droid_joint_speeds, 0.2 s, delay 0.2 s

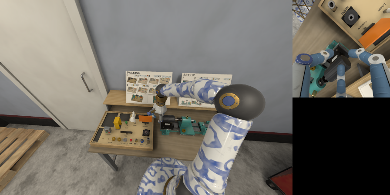R joints 33 28 58 111 -28 57 26, 457 98 228, 0 0 -100, 98 20 0, 36, tips 0 -26 147, 22 13 147, -23 13 147. Torso joints 581. Base. Head 4 42. Camera 24 157 812, 74 5 -67, 7 -100 0

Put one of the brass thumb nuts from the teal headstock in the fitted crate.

[0.09, -0.03, -0.42, -0.23, 0.16, 0.02, 0.60, 0.75, 0.000, 0.000, 0.000, 0.000, 0.000, 0.000, 0.000, 0.000, 0.000, 0.000, 0.000, 0.000, 0.00, 0.00, 0.00]
